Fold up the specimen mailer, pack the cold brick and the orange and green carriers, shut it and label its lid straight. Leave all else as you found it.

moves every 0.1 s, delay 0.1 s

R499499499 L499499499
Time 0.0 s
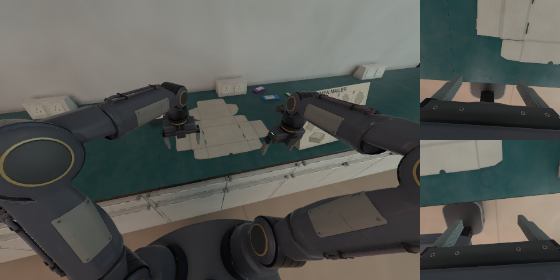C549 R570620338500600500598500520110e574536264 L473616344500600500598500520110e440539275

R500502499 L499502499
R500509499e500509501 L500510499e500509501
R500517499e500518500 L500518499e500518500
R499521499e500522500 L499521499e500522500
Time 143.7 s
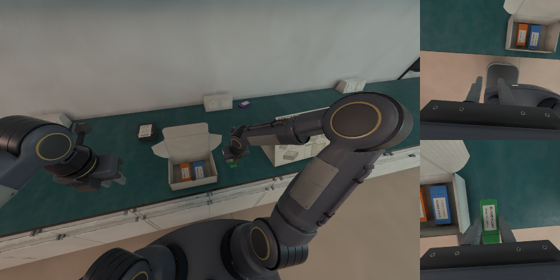C549 R528653349496598520598500520033e568542295 L432599294497599517598499519030e415545208

hold
hold
hold
hold
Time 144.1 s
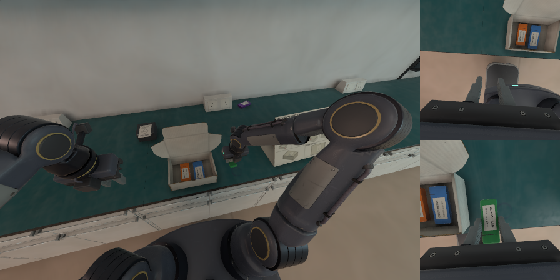C549 R528653349496598520598500520033e568542295 L432599294497599517598499519030e414545208

hold
R479499498503500501500
R458500497506500501500
R451501496507500501500
R451502496507500502500
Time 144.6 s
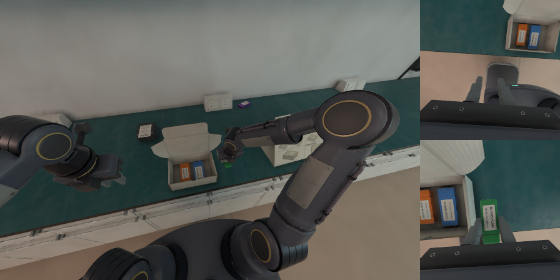C549 R518653349496597525598499520033e563542297 L432599294497599517598499519030e414545208

R452505496507500502500
R452509497507500502500
R452511497507500502500
R456510497506500502500
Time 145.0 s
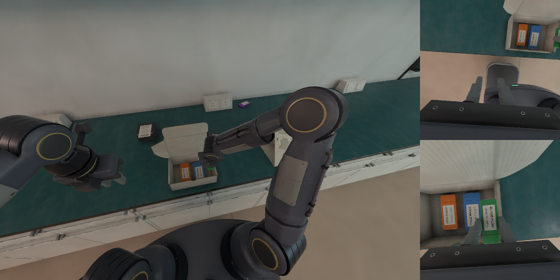C549 R497656348494594534598500520033e547543303 L432599294497599517598499519030e414545208

R474506497504500501500
hold
hold
hold
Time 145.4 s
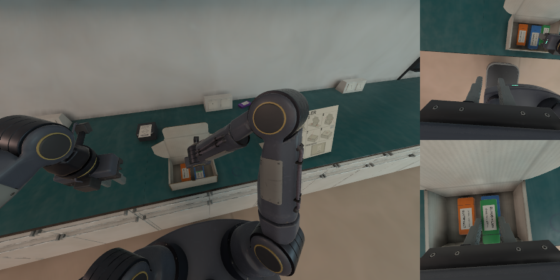C549 R485659347492591540598499520033e535545305 L432599294497599517598499519030e415545208

hold
hold
R500505506
R499512512500499500500
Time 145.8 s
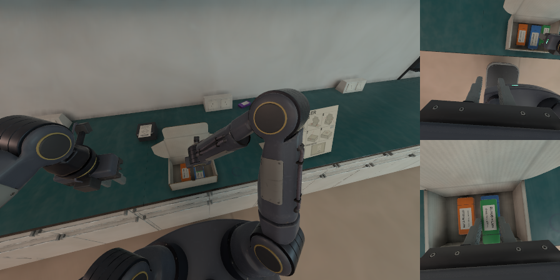C549 R485659347492591540598500520033e535545305 L432599294497599517598499519030e414545209

R499522508e488512515
R501529503
R501533499
R500532498
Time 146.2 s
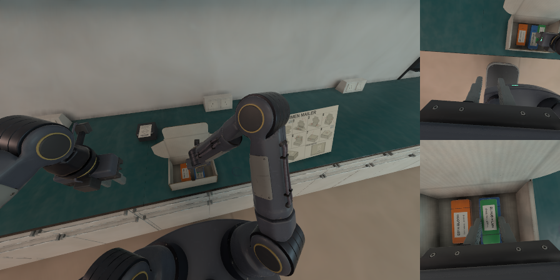C549 R485670351492591540598500521033e529550310 L432599294497599517598499519030e414545208

R501523498
R501512499500500500514
R501505499
hold
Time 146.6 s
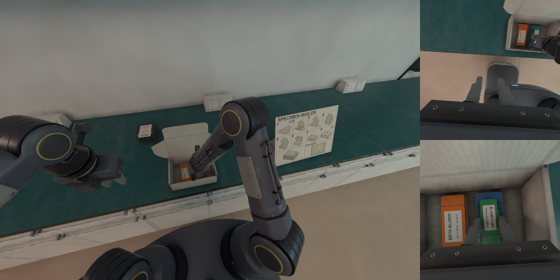C549 R485679350492591540598499521033e521555314 L432599294497599517598499519030e414545208

hold
hold
hold
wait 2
R501479499 L502508509504507498540
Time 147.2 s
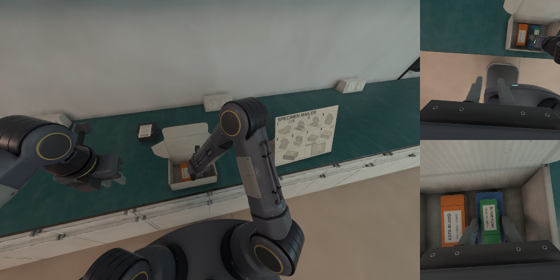C549 R485679350492591540598499521047e520555314 L432599294497599517598499519030e414545208

R501459500 L503517518507513495540
R501452499 L503520521509515494540
R503454499500499501514 L503519522509516494540
R509467500501493503500 L503519522509516494540
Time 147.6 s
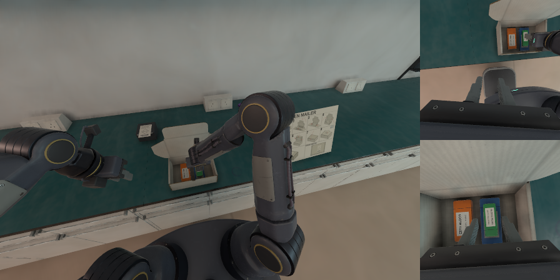C549 R485663350492591540598500521047e530548309 L432606302508596526600491501030e414545209

R516480500503487505500 L503519522509516494540
R520485500504484506500 L503520522510516494540
R521486500503483506500 L504520522509516494540
R520486499503483506500 L504519521509516494529
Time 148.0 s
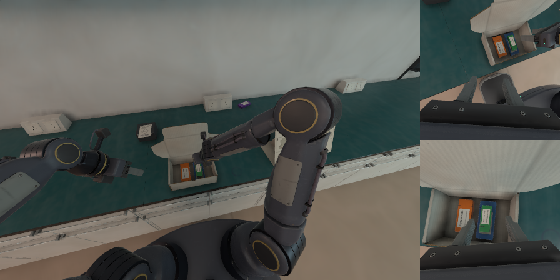C549 R491654351477589541592505540061e546542302 L433615312525591534595484475058e414543215

R520486500503484506500 L503519522509515494500
R518487500503485505500 L502517520508514494500
R517489500503486505500 L501515519508513495500
R515490499503487505500 L501513518508512496500
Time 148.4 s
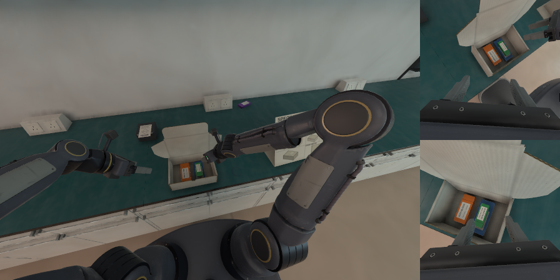C549 R499648351461584537579511560061e565542297 L434623322541583537585479452080e416538229

R514490499503488504500e538512494 L500510517507511496500
R515490500503488504500e537514493 L500509517506511496500
R514489501503488504500e539519494 L499508520507511496500
R516488501503486505500e542524494 L499506523508513495500
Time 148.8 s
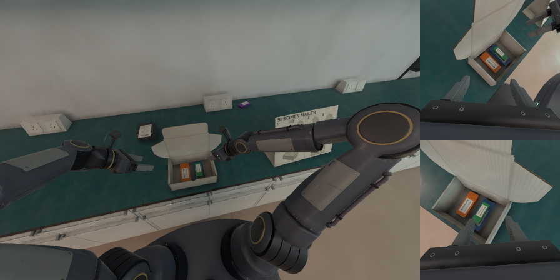C549 R505644351449580532566512574061e582547294 L434628330552577537575480437080e421535246

R517486503503485506500e542528494 L498504525509514494500
R516485506503484506500e541533496 L497501527509515494500
R514484509504483506500e537538501 L495499528509515494500
R512484513504483507500e531539507 L495496529509515494500
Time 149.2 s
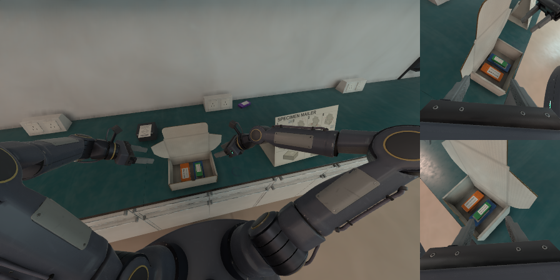C549 R512637353436574523546513588061e600559291 L433629342567567533557483419080e422539266

R509486515504484506500e523538514 L495494528509515494500
R506487518504483506500e516539521 L494493528509515494500
R502489520503483506500 L494494528509515494500
R498490520503484506500 L494494528509516494500
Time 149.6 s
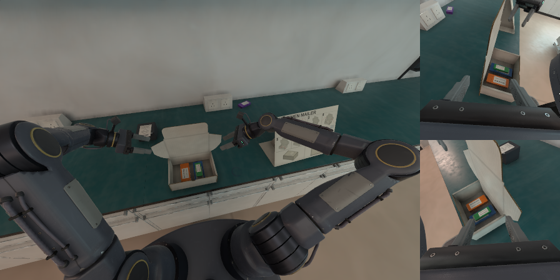C549 R516631360425566509521511597061e610576296 L430627355579557524535491407080e418549283

R497491520504484506500 L495494523507513495500
R496492521504484506500 L497496511504506497500
R496492521503484506500 L499498502
R496491520503484506500
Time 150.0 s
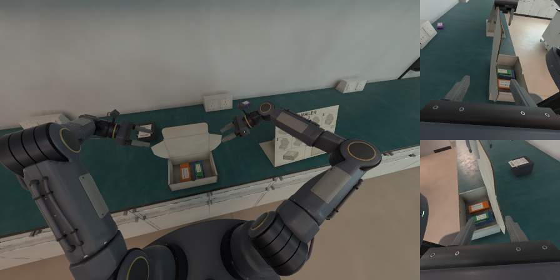C549 R515628370419559492496507600061e609590309 L429626362585550516520497402080e414559293

R497493517503486505500
R498496509502493502500 L500500499500500500500
hold
L500499498
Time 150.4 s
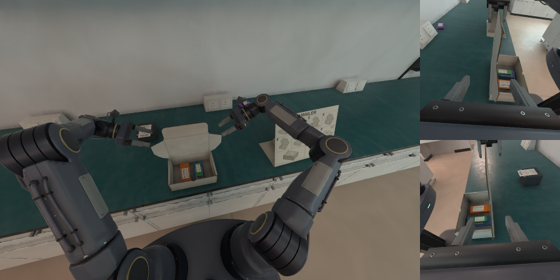C549 R514625376418554481479503598061e602597320 L429626362585550516520497402080e414559293

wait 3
R499499499
L499499498
hold
hold
